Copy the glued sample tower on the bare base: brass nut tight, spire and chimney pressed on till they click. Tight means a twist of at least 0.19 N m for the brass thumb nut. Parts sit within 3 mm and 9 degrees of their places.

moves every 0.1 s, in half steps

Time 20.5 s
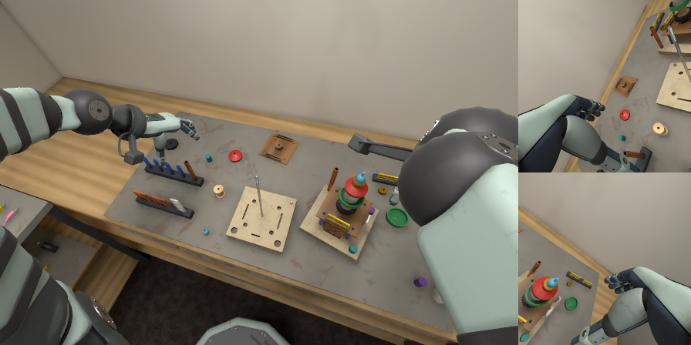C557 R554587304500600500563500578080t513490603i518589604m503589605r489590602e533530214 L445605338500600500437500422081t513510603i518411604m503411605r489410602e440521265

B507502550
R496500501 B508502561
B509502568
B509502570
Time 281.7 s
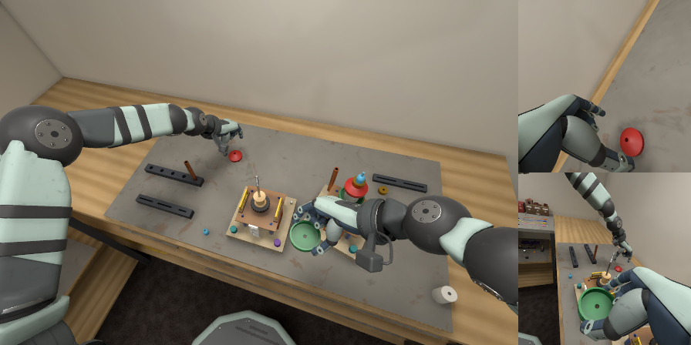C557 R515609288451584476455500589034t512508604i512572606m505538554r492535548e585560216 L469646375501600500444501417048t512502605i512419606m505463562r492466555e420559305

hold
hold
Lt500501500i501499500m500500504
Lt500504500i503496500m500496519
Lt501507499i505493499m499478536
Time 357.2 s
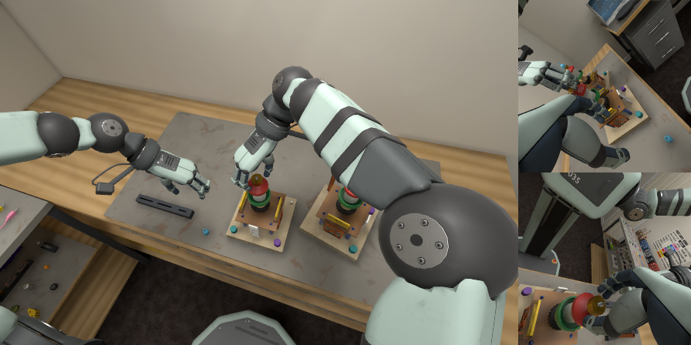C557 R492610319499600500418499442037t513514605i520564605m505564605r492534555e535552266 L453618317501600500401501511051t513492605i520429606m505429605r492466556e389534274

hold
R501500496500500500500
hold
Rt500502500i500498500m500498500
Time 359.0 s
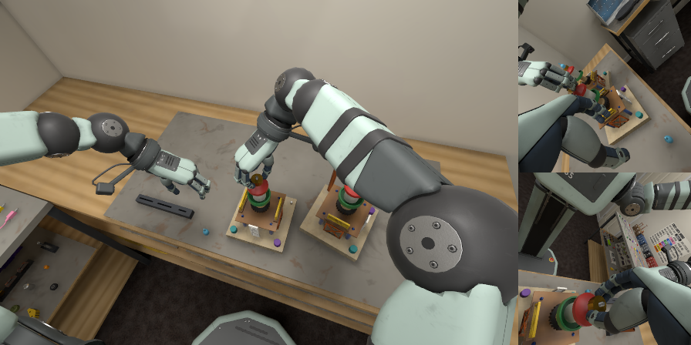C557 R492610319500600500412500452020t513522604i520554605m505555605r492534552e537551265 L453618317501600500401501511051t513492605i520429606m505429605r492466556e389534274

R501498498502538499500r500500498
R501498498502538499500
R501498498501538502500t501509498i500496499r500500498
R501498498501538502500r500500498
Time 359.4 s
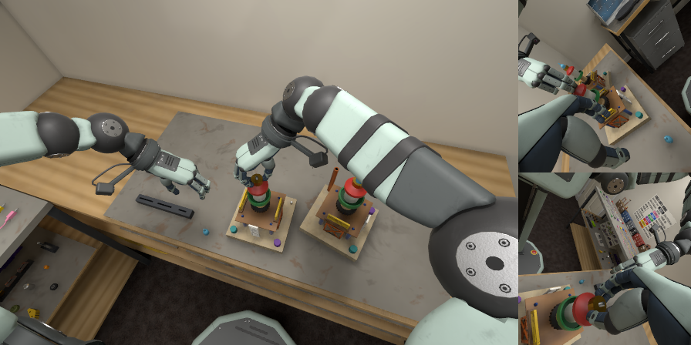C557 R492610319500600500402500478020t512522604i520554605m505555605r492534550e543549261 L453618317501600500401501511051t513492605i520429606m505429605r492466556e389534275

R501498498500538500500e532500487
R501498498500538500500m500494498r500501498
R501498498500538500500
R501496498500538500500t501510498i499495499
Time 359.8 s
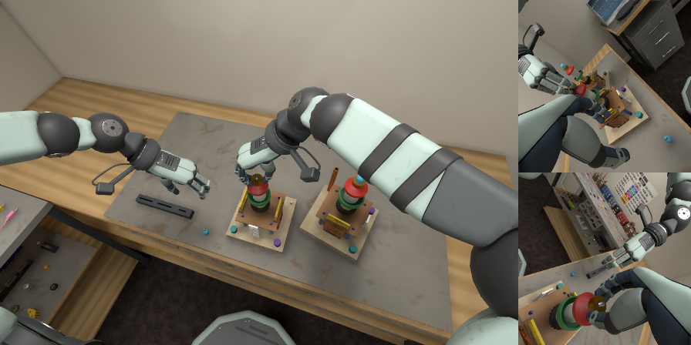C557 R492610319500600500400500506020t512522604i520554605m506555605r492534548e550549257 L453618317501600500401501511051t513492605i520429606m505429605r492466556e389534275

R501496498500538500500m499494498r500501499
R501498498500538500500t502510498
R501498498502538499500
R501498498502538499500
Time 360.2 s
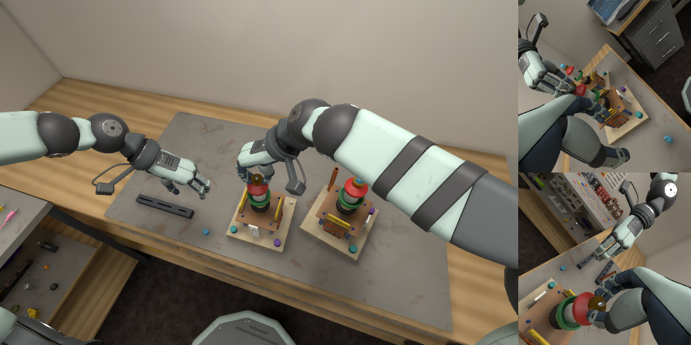C557 R492610319500600500406500533019t513523604i520554605m505555605r492535547e553547254 L453618317501600500401501511051t513492605i520429606m505429605r492466556e389534275

R501498498500538500500
R501498498500538500500
R501498498500538500500
R501498496500538500500e503496495
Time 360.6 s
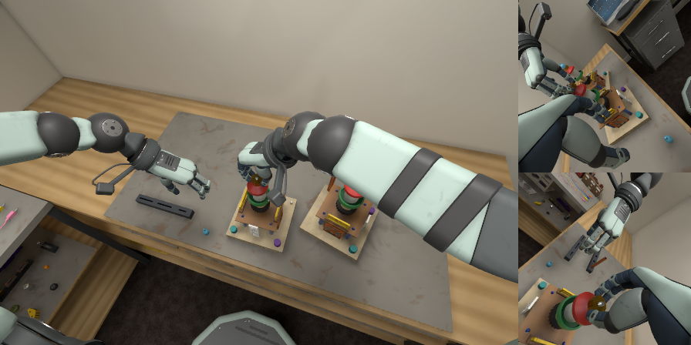C557 R492610319500600500418500558019t513522605i520554605m505555605r492535547e554545251 L453618317501600500401501511051t513492605i520429606m505429605r492466556e389534275

R501498498500538500500
R501498498500538500500
R501498498502538499500
R501498498502538499500
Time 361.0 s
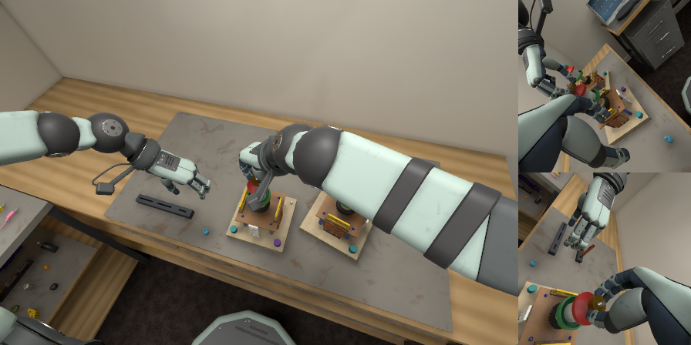C557 R492610319500600500438500578019t513522605i520554605m505555605r492535547e553543250 L453618317501600500401501511051t513492605i520429606m505429605r492466556e389534275

R501498498500538500500
R501498498500538500500
R501498498500538500500
R501498498500538500500
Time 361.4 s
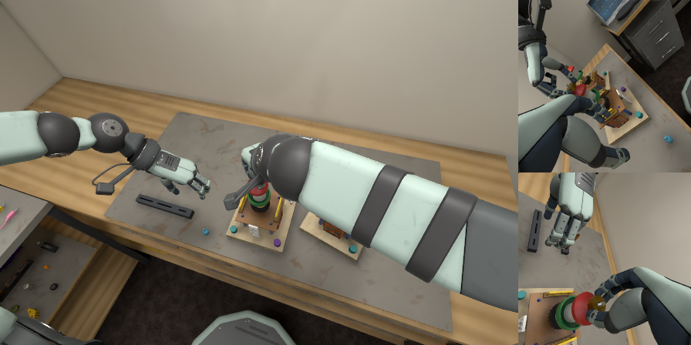C557 R492610319500600500462500592019t513522605i520554605m505555605r492535547e549540250 L453618317501600500401501511051t513492605i520429606m505429605r492466556e389534275

R501498498500538500500
R501498498500538500500
R501498498500538500500
R501498498500538500500
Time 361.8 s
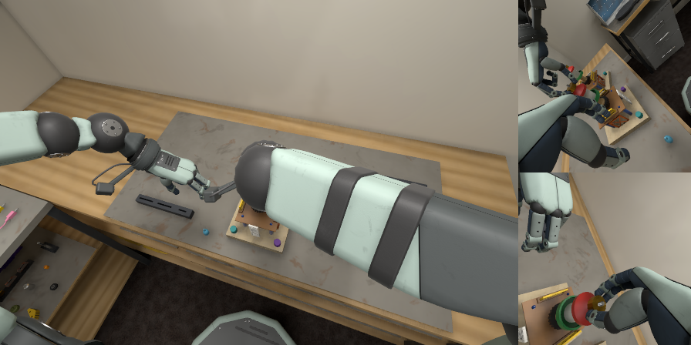C557 R491610319500600500488500599019t513522605i520554605m505555605r492535547e542537250 L453618317501600500401501511051t513492605i520429606m505429605r492466556e389534275

R501498498502540499500e460496511
R501500498502538499500
R501500498500538500500t500510497r499501500
R501498498500538500500
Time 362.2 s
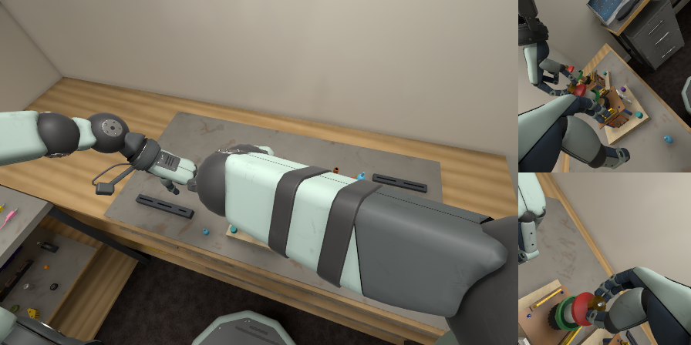C557 R491610319500600501517499599019t513522605i520554605m505555605r492536547e533536252 L453618317501600500401501511051t513492605i520429606m505429605r492466556e389534275

R501498498500538500500
R501498498500538500500
R501498498500532500500
R501498498500526500500
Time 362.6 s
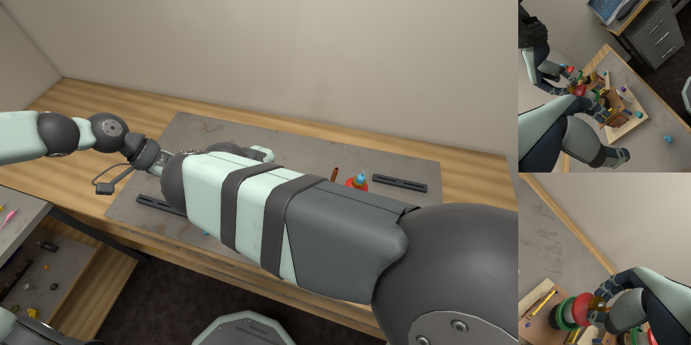C557 R491610319500600500539500592019t512522604i520554605m505555605r491536547e524536254 L453618317501600500401501511051t513492605i520429606m505429605r492466556e389534275

R503498497500516500500
Rt502511497
hold
hold
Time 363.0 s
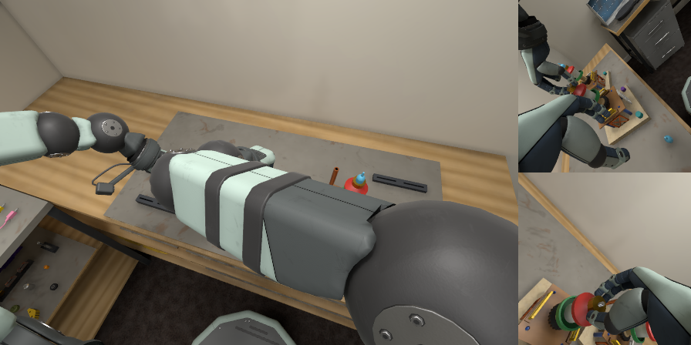C557 R491610319500600500548500588019t512522604i520554605m505555605r491536547e522536254 L453618317501600500401501511051t513492605i520429606m505429605r492466556e389534275

hold
R501498498t501509498i499496499m500496498
Rt500503500i500499500m500499500
Rt500499500i500501500m500501500
hold
Rt500499500i500501500m500501500
Ri500501500m500501500
Rt500497500i500503500m500503500
Rt500494500i500508500m500507500r500499502
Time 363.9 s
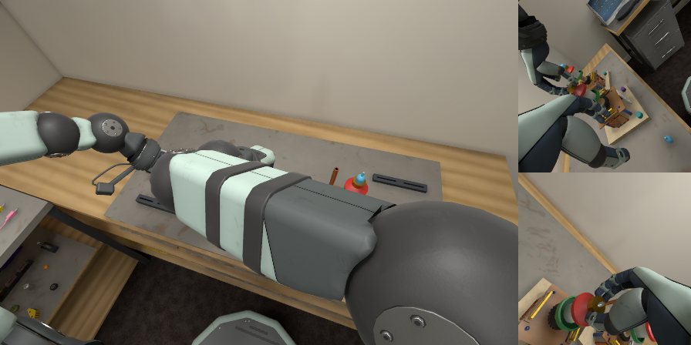C557 R491610319500600500548500588024t512520605i520555605m505556605r491536547e522536254 L453618317501600500401501511051t513492605i520429606m505429605r492466556e389534275

Ri500508500m500507500r501498505
Rt500497500r501498505
Rr500499505
Rr500499504
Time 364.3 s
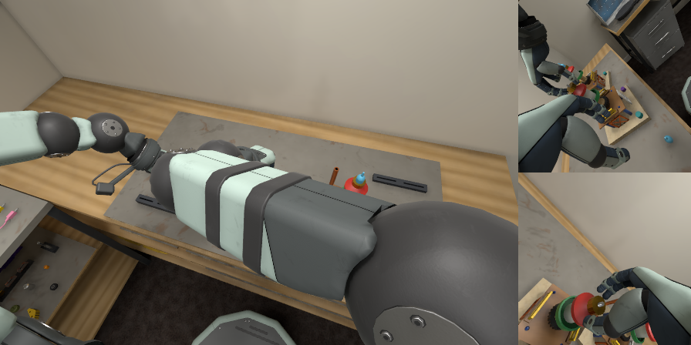C557 R491610319500600500548500588036t512515605i520564605m505564605r492534552e522536254 L453618317501600500401501511051t513492605i520429606m505429605r492466556e389534275

R501500496500496500500
R501500496500484500500r500500502
R503498495500468500500
R505498495500446500500
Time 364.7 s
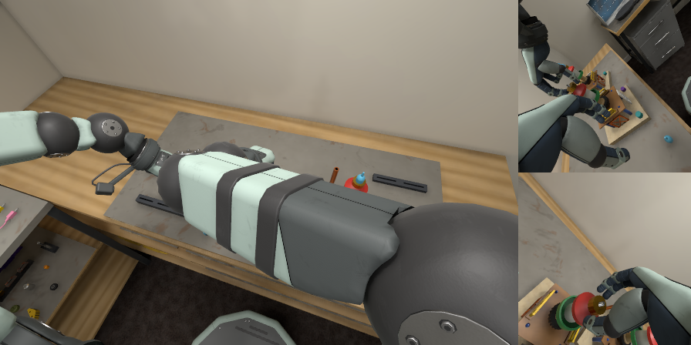C557 R491610319501600500537500593037t512515605i520564605m505564605r492534555e525536253 L453618317501600500401501511051t513492605i520429606m505429605r492466556e389534275

R503498497501426502500
R504498499501418502500
R504498499501416502500e593530492
R501498498500416500500e582536497
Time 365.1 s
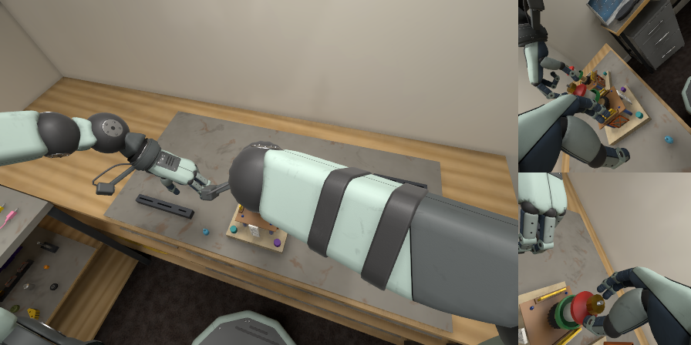C557 R492610319500600500483500599037t512515605i520564605m505564605r492534555e543538250 L453618317501600500401501511051t513492605i520429606m505429605r492466556e389534275

R499498496500414500500
R499498498500416500500
R501500498501416502500
R501498498501416502500
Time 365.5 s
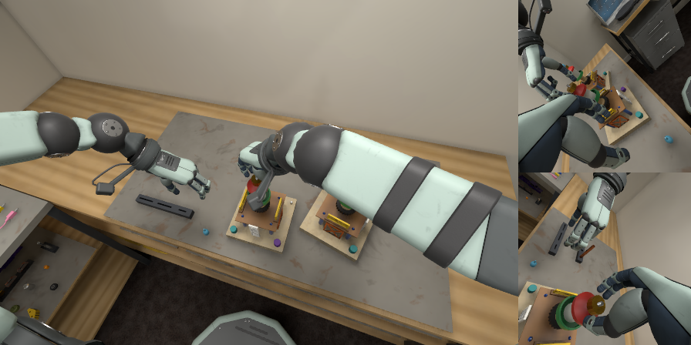C557 R492610319500600500429500571037t512515605i520564605m505564605r492534555e554545251 L453618317501600500401501511051t513492605i520429606m505429605r492466556e389534275

R501498498500416500500
R499498498502416499500
R499500498500418500500
R499500498500416500500
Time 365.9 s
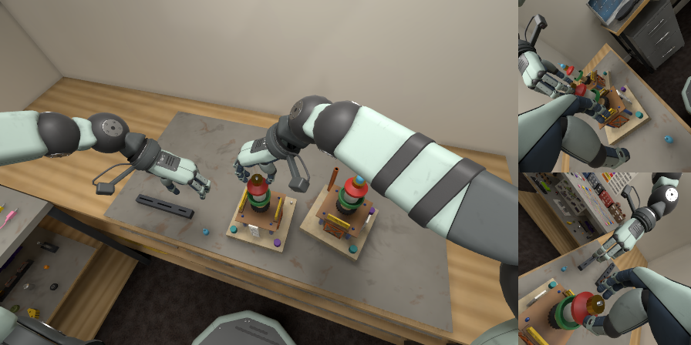C557 R492610319500600500402500518037t512515605i520564605m505564605r492534555e551548256 L453618317501600500401501511051t513492605i520429606m505429605r492466556e389534275

R499500498500416500500
R501500498500416500500
R501500496500420500500
R500498494500434500500
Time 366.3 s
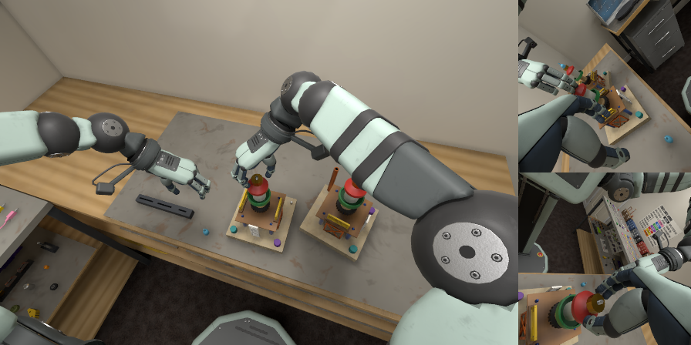C557 R492610320499600500409499459037t512515605i520564605m505564605r492534555e538551264 L453618317501600500401501511051t513492605i520429606m505429605r492466556e389534275

R502498493500452500500
R502498493500476500500
R503500495
hold
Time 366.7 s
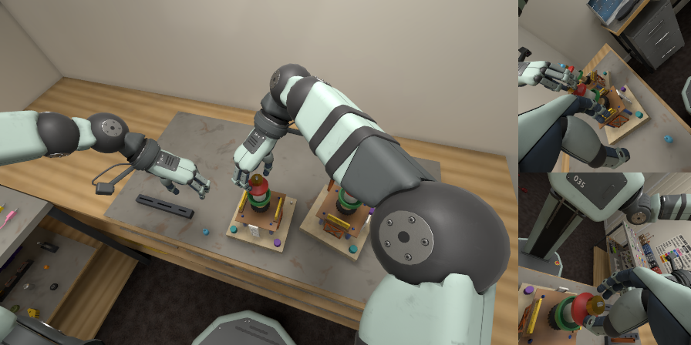C557 R492610319499600500420499440037t512515605i520564605m505564605r492534555e533552266 L453618317501600500401501511051t513492605i520429606m505429605r492466556e389534275

hold
R501500496t500502500i500498500m500498500
R503502495t500505500i500495500m500495500
R503500497500500500500t500505500m500495500
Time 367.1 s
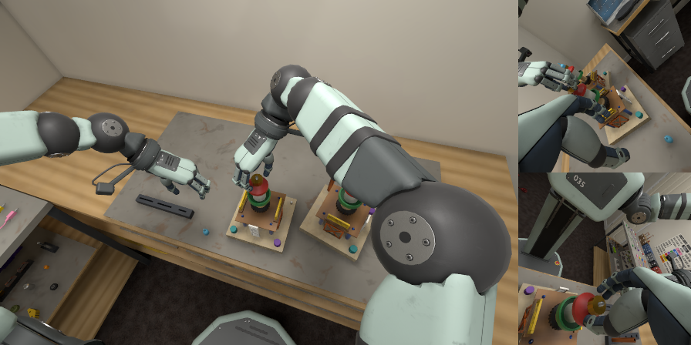C557 R492610319499600500420499440033t512516605i520562605m505562605r492534555e533552266 L453618317501600500401501511051t513492605i520429606m505429605r492466556e389534275

R503500497500502500500t500505500i500495500m500495500
R501500498500510500500t500505500i500495500m500494500
R501498496500520500500t500504500i500495500m500495500
R501498498500530500500t500505500i500495500
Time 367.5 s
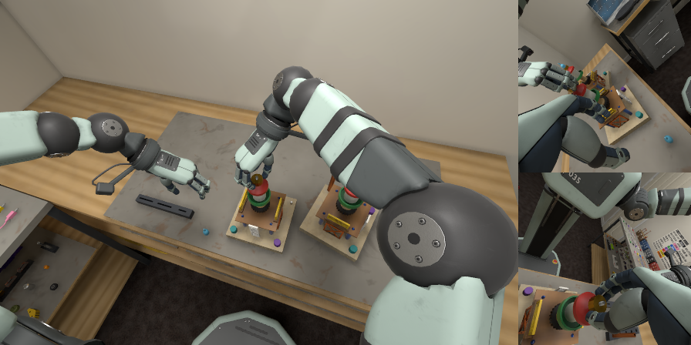C557 R492610319500600500416499446022t512521605i520556605m505556606r492534555e535552266 L453618317501600500401501511051t513492605i520429606m505429605r492466556e389534275

R503498497500536500500t500500499i500495500m500500499
R503498497500538500500t501503499i499499499m500497498
R503498497500538500500t501507498i499497499m500494498r500500499
R501498498502538499500t501511497i499496498m500492497r500500497
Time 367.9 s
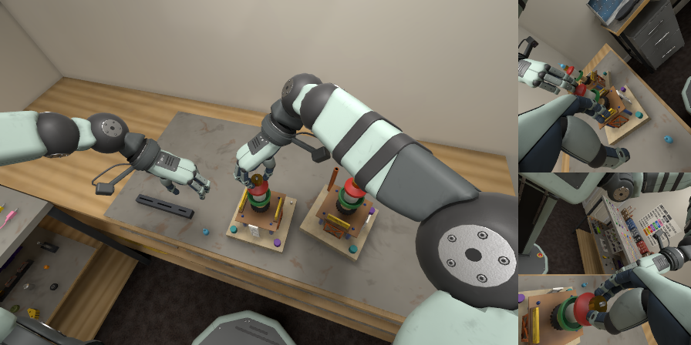C557 R492610319500600499405500470020t512523604i520555605m505557605r492534555e541550262 L453618317501600500401501511051t513492605i520429606m505429605r492466556e389534275

R501498498502540499500t501511497i499494498m500491497e534500486
R501498498501538502500e534504486
R501498498501538502500t501510498r500500498e531502485
R501498498500538500500r500500498e525498485
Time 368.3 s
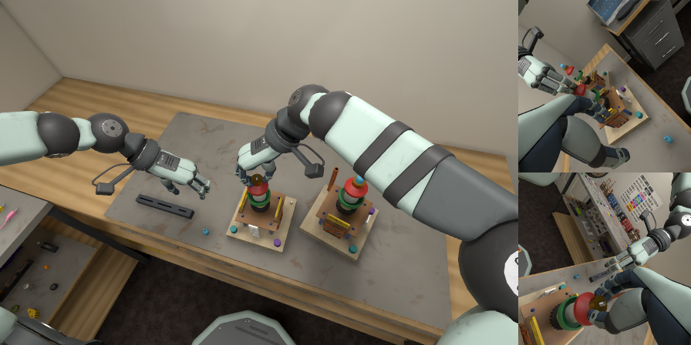C557 R492610319499600500400499498019t512523604i520554605m505556605r492534552e548549258 L453618317501600500401501511051t513492605i520429606m505429605r492466556e389534275

R502498499500540500500r500500498e523498485
R502498499500540500500e521498486
R502498499500538500500i499495499r500500498e519498486
R502498499502538499500
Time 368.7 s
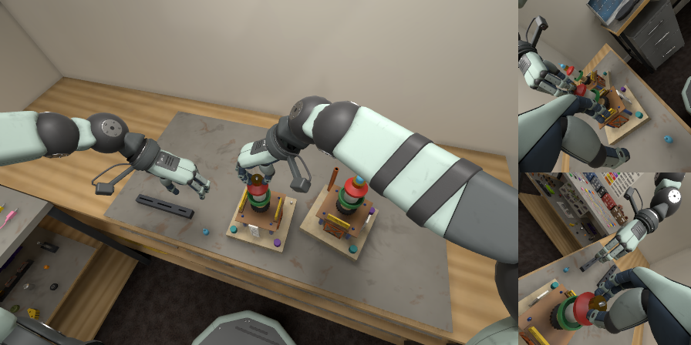C557 R492610319500600500403500526019t513523604i521554605m505556605r492534550e553549255 L453618317501600500401501511051t513492605i520429606m505429605r492466556e389534275

R502498499502538499500
R501498498500538500500r500501498
R503498497500540500500
R502498499500540500500
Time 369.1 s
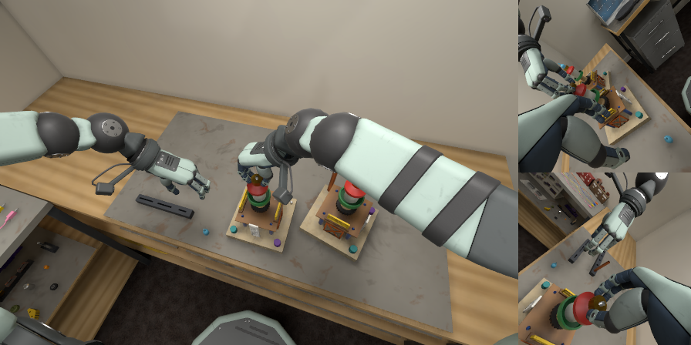C557 R492610319500600500414500551019t513523604i521554605m505556605r492535548e555547252 L453618317501600500401501511051t513492605i520429606m505429605r492466556e389534275

R501498498500538500500
R501498498500538500500t500510497r500501499
R503498497500538500500
R503498497500538500500
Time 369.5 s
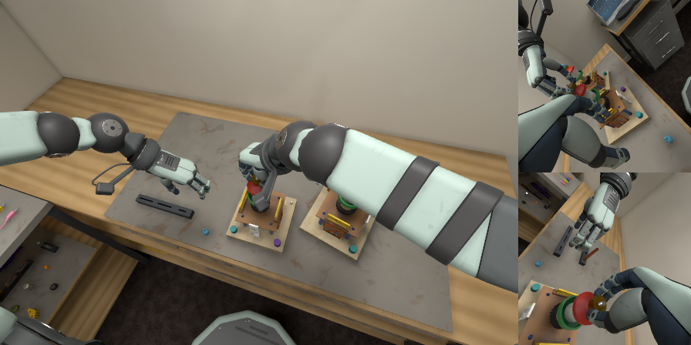C557 R492610319500600500432500573019t513523604i521554605m505556605r491536547e554545250 L453618317501600500401501511051t513492605i520429606m505429605r492466556e389534275

R501498498502538499500e490492501
R502498499502538499500
R504498499500540500500
R503498497500540500500
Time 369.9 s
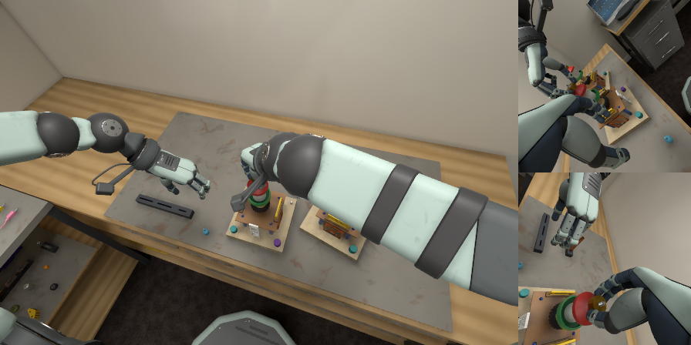C557 R492610319500600500455500589019t513523604i521554605m505555605r492536547e551542250 L453618317501600500401501511051t513492605i520429606m505429605r492466556e389534275

R503498497500538500500
R503498497500538500500
R503498497500538500500
R503498497500540500500
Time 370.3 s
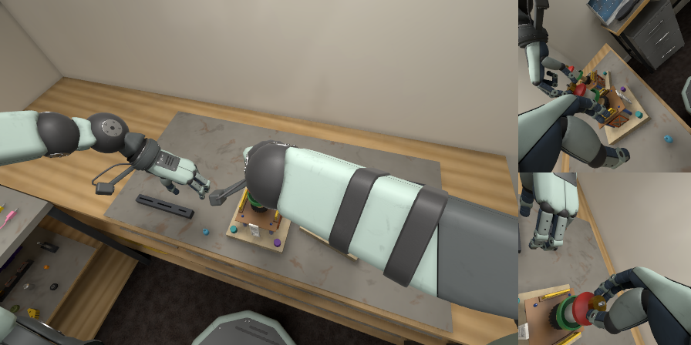C557 R492610319500600500481500598019t513523604i521554605m505555605r492536547e545539251 L453618317501600500401501511051t513492605i520429606m505429605r492466556e389534275

R503498497500540500500
R503498497500538500500t499511497m500493498
R503498497500538500500
R503498497500538500500
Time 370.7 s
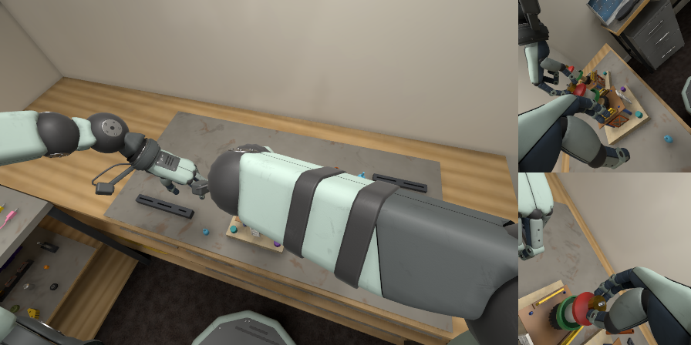C557 R492610319500600500509500600019t513523604i521554605m506556606r492536547e536536252 L453618317501600500401501511051t513492605i520429606m505429605r492466556e389534275

R503498497499538498500
R503498497499538498500
R501500498500538500500
R501498498500534500500
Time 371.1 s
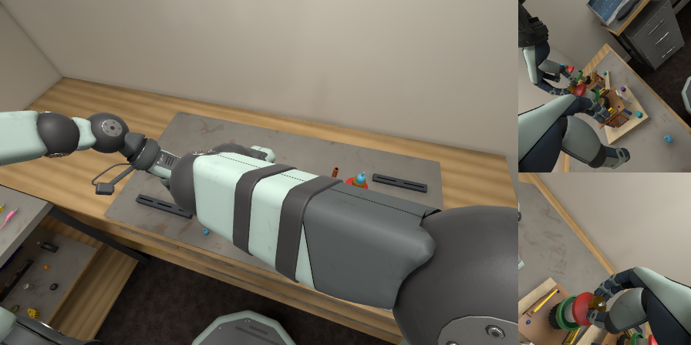C557 R491610319500600500536500593019t513523604i521554605m506556606r492536547e526536253 L453618317501600500401501511051t513492605i520429606m505429605r492466556e389534275

R503498497500528500500
R505498496502516499500
hold
hold
